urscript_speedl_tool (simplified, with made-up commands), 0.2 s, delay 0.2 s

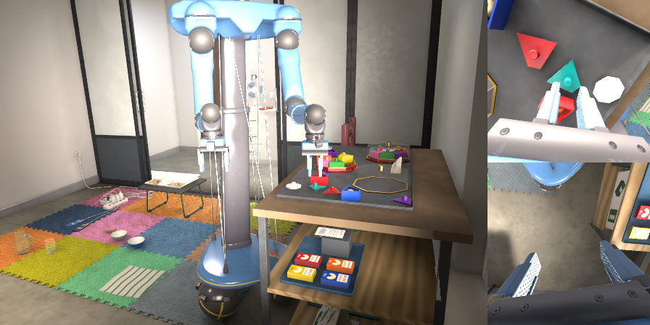R -136 365 1372, 0 100 -2, 99 -1 -15, 94. L 252 381 1288, 0 100 0, -97 0 23, 28. Base. Camera 1268, -1 25 97, 100 5 0

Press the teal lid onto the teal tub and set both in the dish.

right: speedl(in_tool([0.000, 0.000, 0.000, 0.00, 0.00, 0.00]), a=5)
right: rq_move(0)
left: speedl(in_tool([0.000, 0.000, 0.068, -0.02, 0.01, 0.00]), a=5)
left: rq_move(254)
set_base([0.000, 0.000, 0.00])
